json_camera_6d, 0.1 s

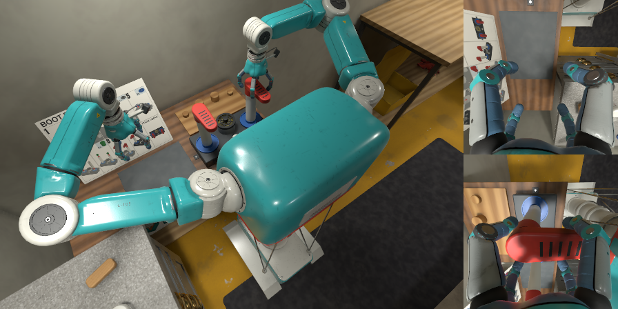R 88 -258 909, 5 52 85, -21 84 -50, 88, tips 0 -51 123, 50 0 123, 0 50 123, -51 0 123. L -308 -33 753, 7 52 85, 98 14 -16, 87, tips 0 50 123, 50 0 123, 0 -50 123, -49 0 123. Base. Camera 914, -6 -53 -85
{"right": {"position": [0.088, -0.258, 0.909], "rotation": [0.976, 0.159, -0.151, -0.214, 0.841, -0.497], "gripper": 0.088, "thumb": [0.000, -0.051, 0.123], "index": [0.050, 0.000, 0.123], "middle": [0.000, 0.050, 0.123], "ring": [-0.051, 0.000, 0.123]}, "left": {"position": [-0.308, -0.033, 0.753], "rotation": [0.199, -0.845, 0.497, 0.978, 0.136, -0.161], "gripper": 0.087, "thumb": [0.000, 0.050, 0.123], "index": [0.050, 0.000, 0.123], "middle": [0.000, -0.050, 0.123], "ring": [-0.049, 0.000, 0.123]}, "base": [0.000, 0.000, 0.000]}

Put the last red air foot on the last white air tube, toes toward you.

{"right": {"position": [0.088, -0.260, 0.906], "rotation": [0.976, 0.159, -0.151, -0.214, 0.841, -0.497], "gripper": 0.087, "thumb": [0.000, -0.050, 0.123], "index": [0.049, 0.000, 0.123], "middle": [0.000, 0.049, 0.123], "ring": [-0.050, 0.000, 0.123]}, "left": {"position": [-0.308, -0.033, 0.752], "rotation": [0.199, -0.845, 0.497, 0.978, 0.136, -0.161], "gripper": 0.087, "thumb": [0.000, 0.050, 0.123], "index": [0.050, 0.000, 0.123], "middle": [0.000, -0.050, 0.123], "ring": [-0.050, 0.000, 0.123]}, "base": [0.000, 0.000, 0.000]}
